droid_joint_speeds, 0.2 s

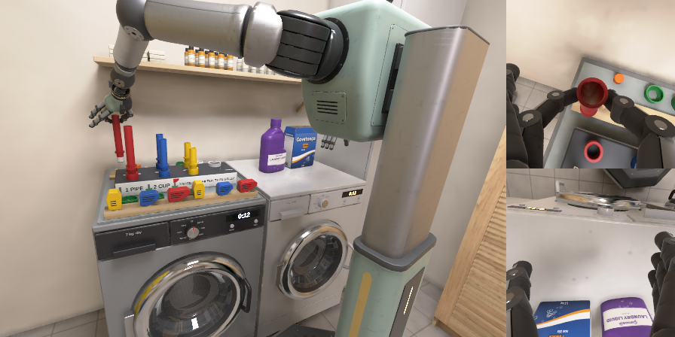R joints -24 110 19 143 -71 6 61, 326 -351 211, 0 0 -100, 0 100 0, 126, tips 0 -75 145, 23 74 147, 0 74 147, -23 74 147. L joints 106 44 -128 60 -31 3 -149, 831 466 267, 70 6 -71, 9 -100 0, 20, tips 0 20 144, 23 -80 144, 0 -17 146, -23 -88 141. Torso joints 839. Base. Camera -304 613 409, 75 -58 -30, -59 -80 6

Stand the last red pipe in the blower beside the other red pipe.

[-0.02, 0.01, 0.00, -0.02, 0.01, 0.00, -0.02, 0.00, 0.000, 0.000, 0.000, 0.000, 0.000, 0.000, 0.000, 0.000, 0.000, 0.000, 0.000, 0.000, 0.33, 0.34, 0.00, 0.72, -0.20, -0.33, 0.06, 0.96, 0.000, 0.000, 0.000, 0.000, 0.000, 0.000, 0.000, 0.000, 0.000, 0.000, 0.000, 0.000, 0.000, 0.000, 0.000, 0.00]
